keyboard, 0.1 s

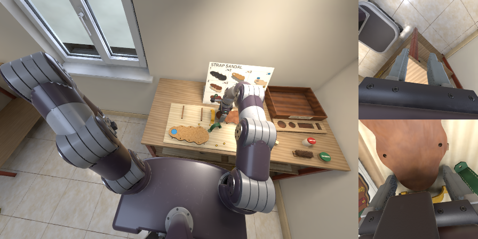R 298 810 517, 0 100 -1, -13 -1 -99, 94. L -355 682 294, -1 100 1, -42 -1 91, 38. Base. Camera 846, 0 86 51, 100 0 0

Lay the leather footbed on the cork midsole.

-
